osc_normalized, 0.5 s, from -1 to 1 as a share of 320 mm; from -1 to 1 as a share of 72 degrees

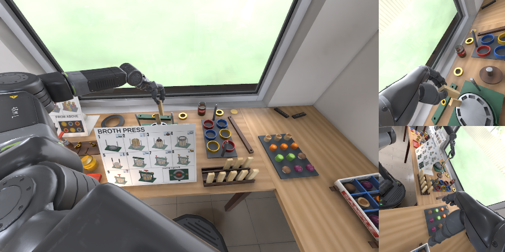R 447 -398 385, 0 0 -100, 17 99 0, 96, tips 15 -12 123, 21 106 124, 4 106 125, -13 107 122, -28 104 102. L 514 453 225, 0 0 -100, -100 9 0, 7, tips 15 -37 125, 24 -60 125, 6 -59 126, -10 -43 56, -22 -42 51. Base. Head 27 48. Camera 62 36 685, 59 30 -75, 46 -89 0

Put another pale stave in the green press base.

[0.000, -0.001, 0.000, 0.000, 0.000, 0.000, -1.00, 0.000, 0.000, 0.000, 0.000, 0.000, 0.000, 0.000, 0.000, 0.000, 0.000, 0.000, 0.000, 0.000, 0.000, 0.000, 0.001, 0.000, -0.199, 0.000, 0.000, 0.000, 1.00, 0.000, 0.000, 0.000, 0.000, 0.000, 0.000, 0.000, 0.000, 0.000, 0.000, 0.000, 0.000, 0.000, 0.000, 0.000, 0.000, 0.000, 0.000, 0.000, 0.000]
